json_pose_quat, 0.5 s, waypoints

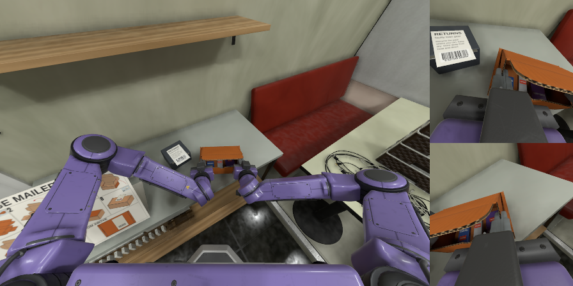R 521 -124 90, 90 3 -44, -1 -100 -8, 2. L 512 61 89, 90 6 -44, 11 -99 9, 2. Base. Camera 128 0 683, 65 0 -76, 0 -100 0
{"right": {"position": [0.521, -0.124, 0.090], "rotation": [0.032, -0.847, 0.026, -0.530], "gripper": 0.002}, "left": {"position": [0.512, 0.061, 0.089], "rotation": [0.008, 0.845, 0.068, 0.530], "gripper": 0.002}, "base": [0.000, 0.000, 0.000]}

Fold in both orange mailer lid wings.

{"right": {"position": [0.539, -0.123, 0.130], "rotation": [0.020, -0.936, 0.029, -0.349], "gripper": 0.000}, "left": {"position": [0.529, 0.061, 0.130], "rotation": [0.004, 0.934, 0.072, 0.351], "gripper": 0.000}, "base": [0.000, 0.000, 0.001]}
